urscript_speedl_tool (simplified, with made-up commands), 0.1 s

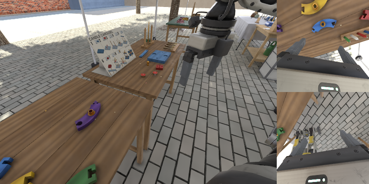R 183 189 314, 0 100 0, 88 0 47, 110. L -524 224 129, 0 100 0, -88 0 -48, 110. Base. Head -28 39. Camera 475, 0 63 78, 100 0 0

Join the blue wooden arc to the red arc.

right: speedl(in_tool([0.000, 0.000, 0.000, 0.00, 0.00, 0.00]), a=5)
right: rq_move(0)
left: speedl(in_tool([0.000, 0.000, 0.000, 0.00, 0.00, 0.00]), a=5)
left: rq_move(0)
set_base([0.070, 0.000, 0.01])
set_head([0.00, 0.00])
